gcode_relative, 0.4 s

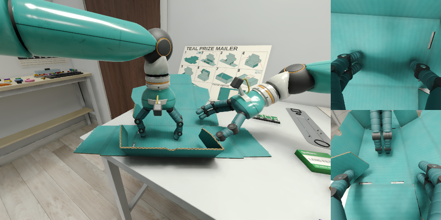R 494 -145 50, 6 82 -57, 100 -6 1, 111, tips 0 -65 146, 12 64 147, -12 63 147. L 498 -2 19, 0 -1 -100, 7 100 -1, 84, tips 0 51 145, 12 -50 146, -12 -52 146. Base. Head -3 27. Camera 198 -4 251, 89 -5 -45, -5 -100 0

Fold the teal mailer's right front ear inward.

T1 G91 G1 X-4.4 Y-67.6 Z7.2 A0.3 B1.9 C-0.9 S110.8
T2 G91 G1 X0.0 Y0.0 Z0.0 A-0.3 B-0.3 C0.3 S89.5
T2 M100 (index) 0.0 -1.0 -0.3
T2 M100 (middle) 0.0 6.0 1.2
